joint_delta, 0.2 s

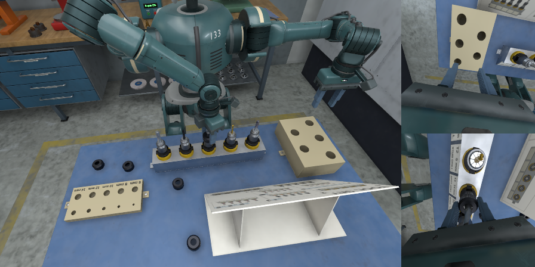R joints 128 3 -125 115 -60 50 157, 324 7 149, 0 0 -100, 93 38 0, 41. L joints 101 91 -84 123 100 -105 29, 316 397 237, 0 0 -100, -8 -100 0, 46. Torso joints 424. Base. Camera 760 -64 690, -64 6 -77, 13 99 -3

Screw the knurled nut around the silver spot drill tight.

R499501501500499501496510 B500500500
